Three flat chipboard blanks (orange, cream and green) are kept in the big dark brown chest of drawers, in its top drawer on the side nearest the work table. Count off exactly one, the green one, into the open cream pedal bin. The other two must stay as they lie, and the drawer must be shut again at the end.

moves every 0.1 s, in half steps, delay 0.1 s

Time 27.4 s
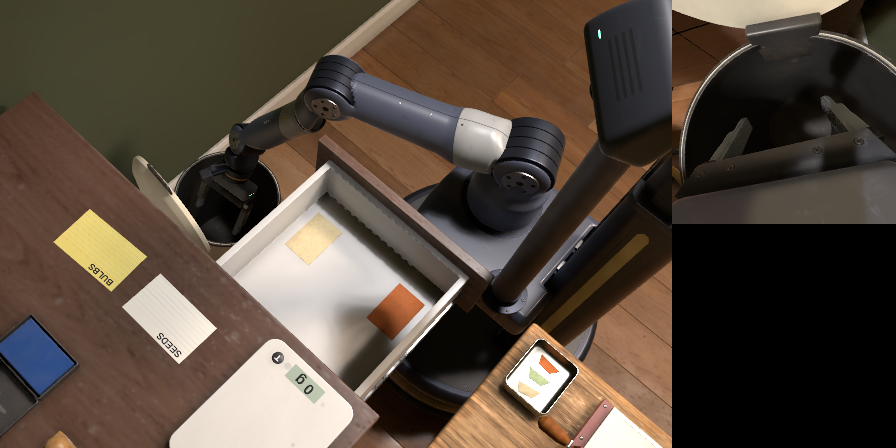C564 R457899443468585458421500562102e518777451

hold
hold
hold
R501496498
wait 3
R502484501
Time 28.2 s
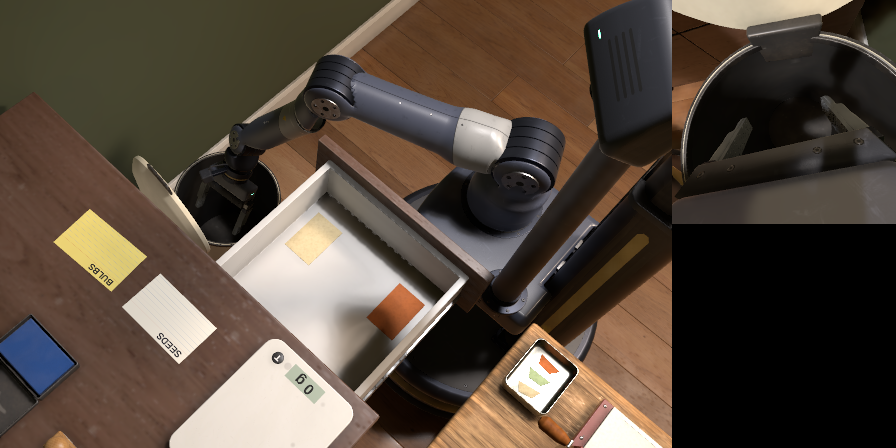C564 R457899443468585458421500562102e518777451

R504466500500500500495
R523446500496502495500
R549432497492504490489
R568426492488504488500
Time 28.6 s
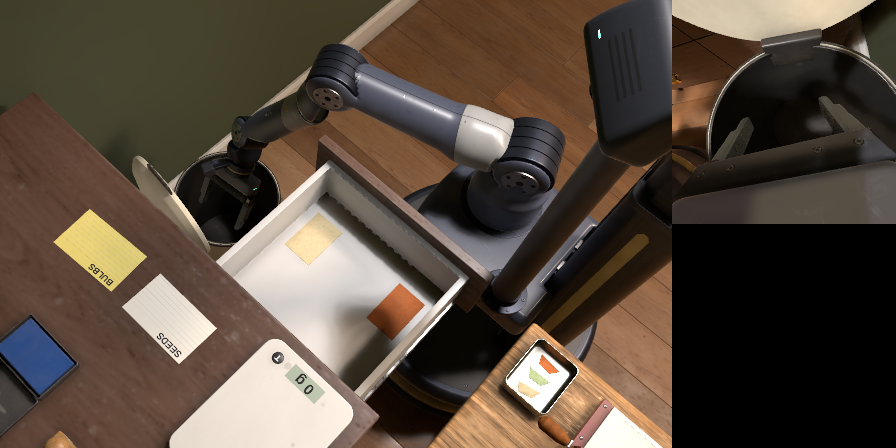C564 R461890443469585457422504562093e518770452

R583426487486506485493
R589428484485506482500
R589430481484506483494
R589432477486506485500
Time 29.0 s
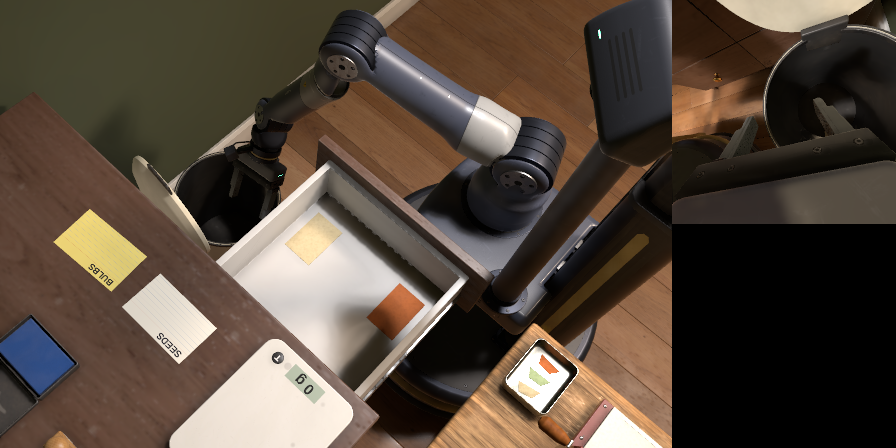C564 R478875440477583450426518565079e524751454

R590432475486506485493
R587430476485508486500
R587428476487508487492
R584426476488508488500
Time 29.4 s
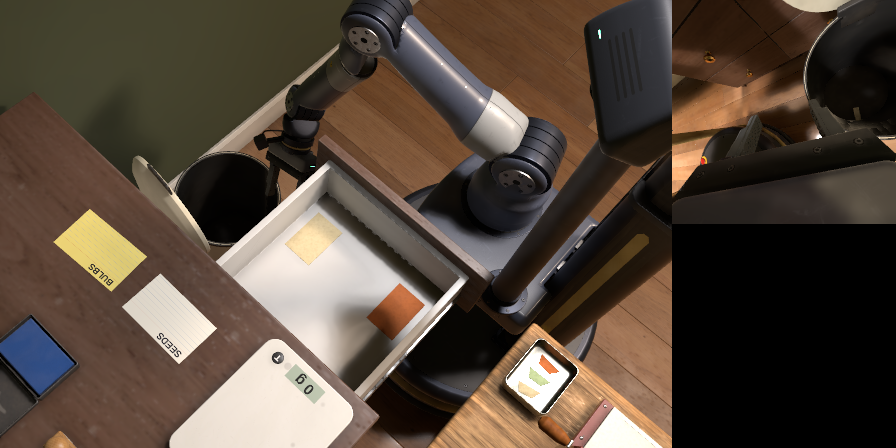C564 R497859435482580443433532567066e532735455

R580424476487508490490
R578422475488508493500
R577422477490510494488
R574418477491510495500
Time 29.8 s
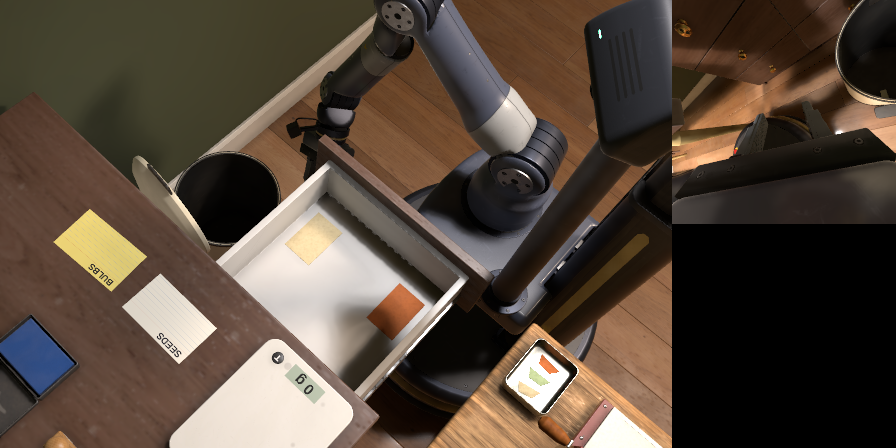C564 R515843429482576437440542568048e543719454

R573418476490512497483
R571418480493512500500
R569420479493514503478
R569422474495516504500
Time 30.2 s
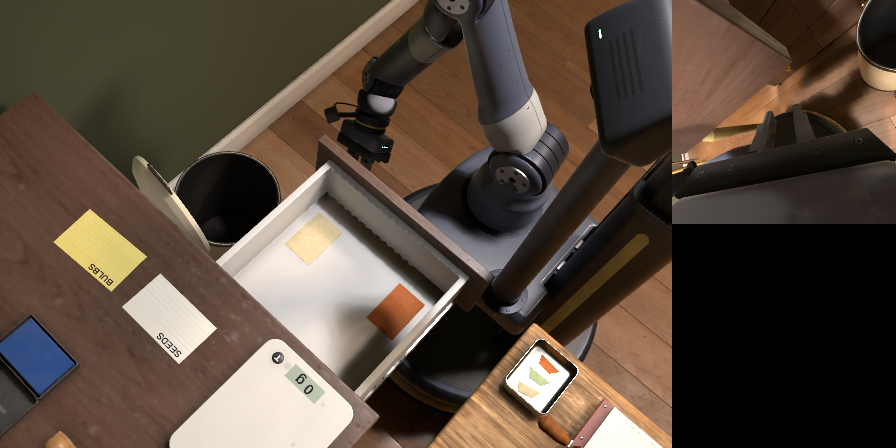C564 R530825425477573435447546571022e561703449

R565426467497514505482
R544434459497512505500
R521444454498510503500
R500460461
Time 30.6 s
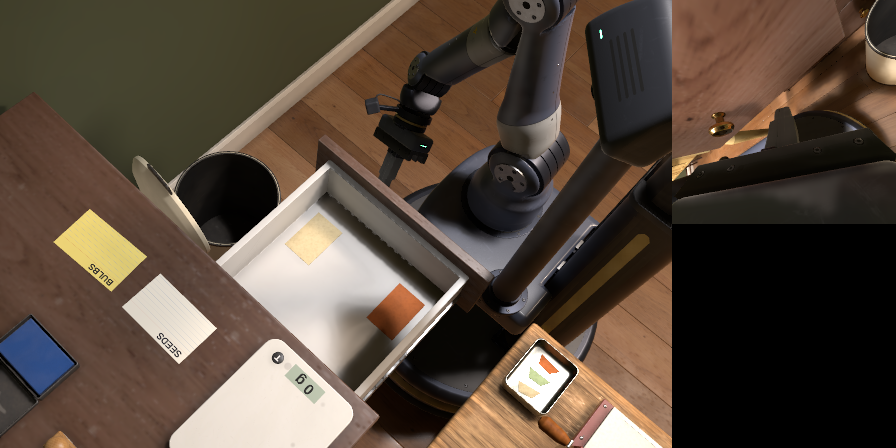C564 R542809417467570437453546576000e584691435

R488476474497500501500
R482488480
R481496481
R475498476
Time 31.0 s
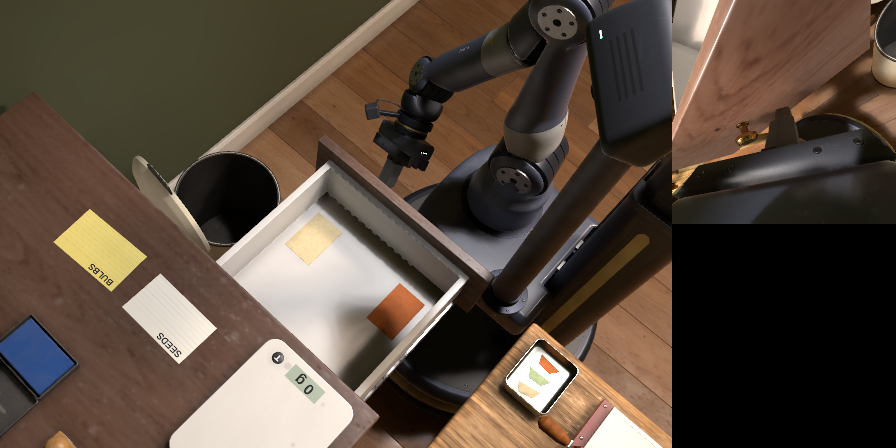C564 R539805410466569437454546576000e591689427

R467498466
R453498450
R440498436
R432498426
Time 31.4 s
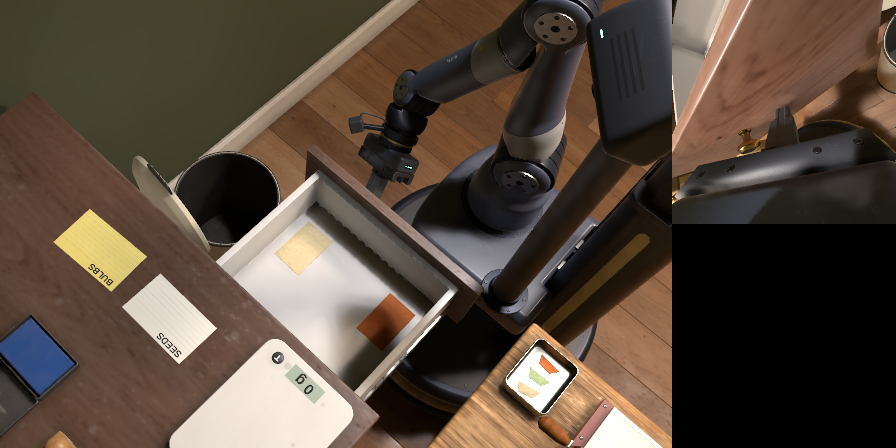C564 R531805402466570437454546576000e588689426

R429498424
R428498422
R430498423
R430498423
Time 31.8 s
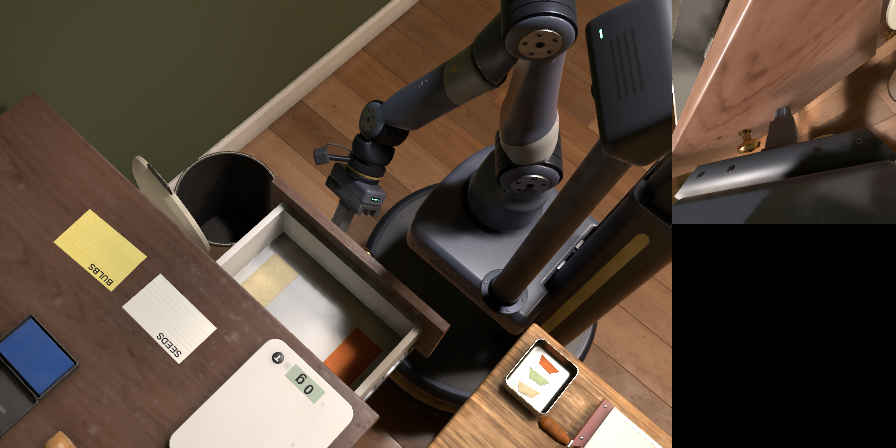C564 R516805386466570437454546576000e579691421

R430498423
R430498423
R429498420
R431498421
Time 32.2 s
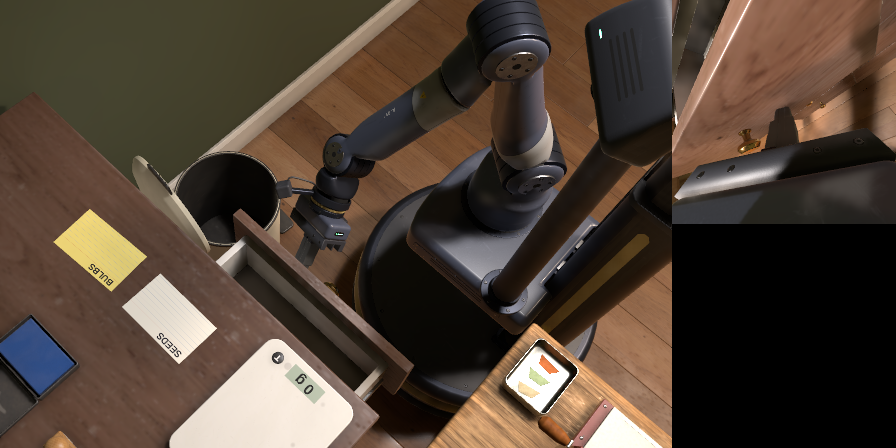C564 R500805370466570437454546576000e569694415

R433498425
R445498436
R460498450
R472498465
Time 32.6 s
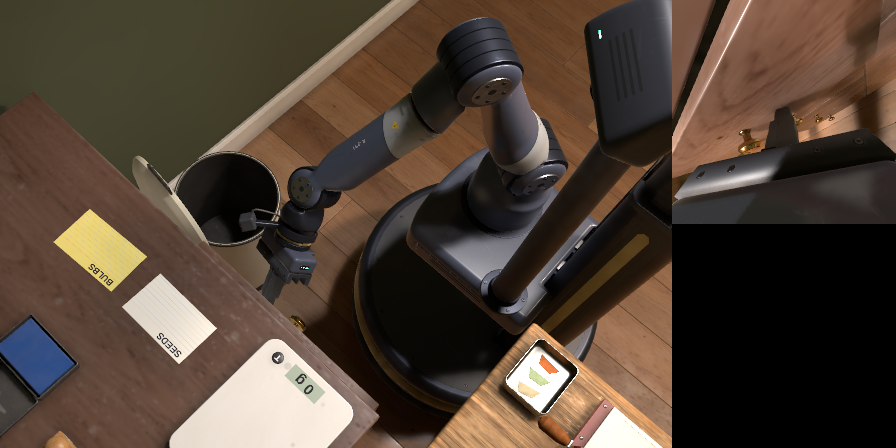C564 R487805355466570437454546576000e560699407

R481498474
R485498479
R489498484
R493498489
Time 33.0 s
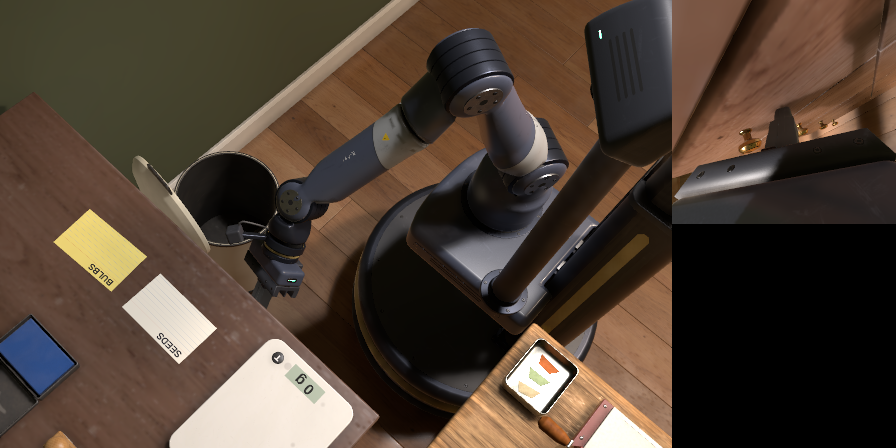C564 R483805351466570437454546576000e557701405

R493498489
hold
hold
R500496496497500501510
R510492506497500501535
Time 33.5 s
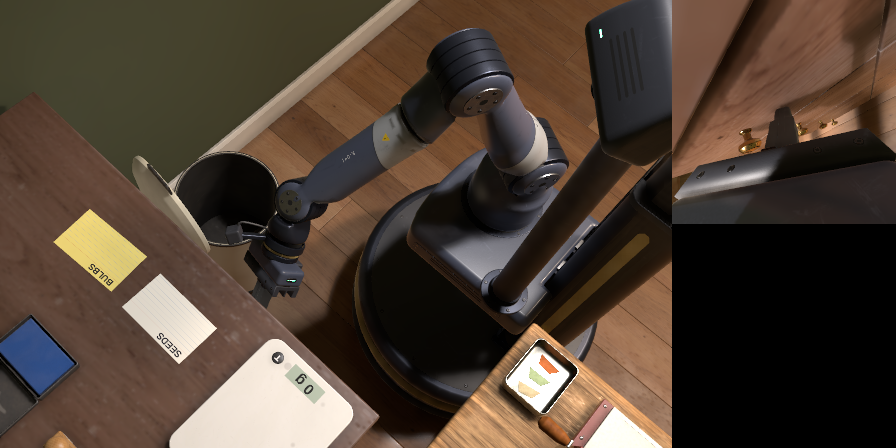C564 R483805351466570437454546576000e557701405

R530482528
R548476552499500502540
R555466564499500502540
R558458566500500500540
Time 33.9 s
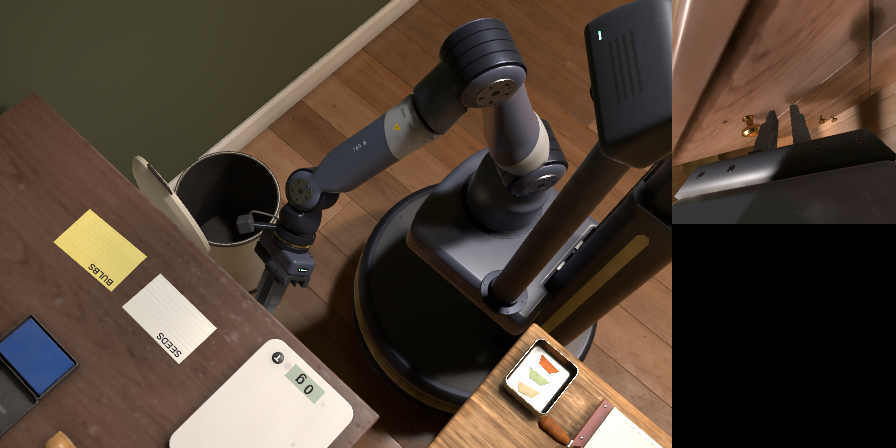C564 R488802356466569437454547576024e563698408

R556458562502500501540
R551464554502500501540
R536476538501500498540
R522484525501498498540
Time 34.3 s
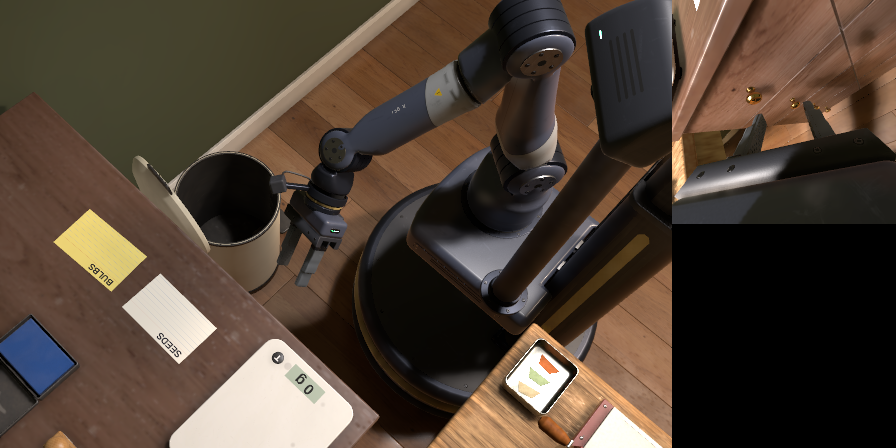C564 R500793369465569437454546576060e578691415

R509492512500498500540
hold
R502500501
hold
